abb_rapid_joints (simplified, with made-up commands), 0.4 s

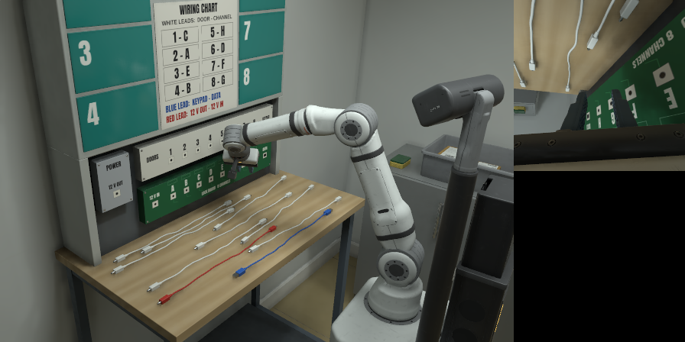R joints -9 19 93 -47 64 94, 641 -53 123, 29 -61 -74, 91 42 0, 33. Torso joints 334. Base. Camera -236 1134 774, 52 -75 -41, -81 -58 2
MoveAbsJ [-9.2,19.0,92.8,-46.7,63.5,94.3], v10, fine, tool0;
g_MoveTo 32.8;
Set_torso [334.1];
Set_base [0.0,0.0,0.0];

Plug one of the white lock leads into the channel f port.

MoveAbsJ [-9.1,18.7,91.8,-46.2,64.4,93.2], v100, fine, tool0;
Set_torso [290.9];
Set_base [0.2,0.0,0.0];
